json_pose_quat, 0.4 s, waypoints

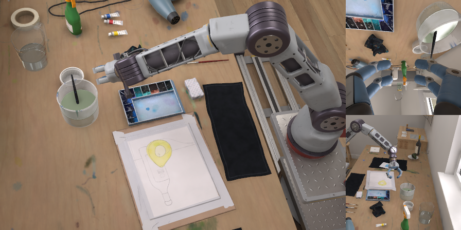R 955 -281 213, 19 -63 -75, 97 26 3, 46, tips 18 -31 132, 18 30 132, -18 31 132, -18 -31 132. Camera 1007 656 1355, -16 -53 -83, -98 20 6
{"arm": {"position": [0.955, -0.281, 0.213], "rotation": [0.289, 0.575, 0.738, -0.202], "gripper": 0.046, "thumb": [0.018, -0.031, 0.132], "index": [0.018, 0.030, 0.132], "middle": [-0.018, 0.031, 0.132], "ring": [-0.018, -0.031, 0.132]}}

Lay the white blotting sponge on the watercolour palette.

{"arm": {"position": [0.837, -0.290, 0.188], "rotation": [0.158, 0.620, 0.760, -0.111], "gripper": 0.079, "thumb": [0.018, -0.048, 0.147], "index": [0.018, 0.049, 0.147], "middle": [-0.018, 0.049, 0.147], "ring": [-0.018, -0.049, 0.147]}}
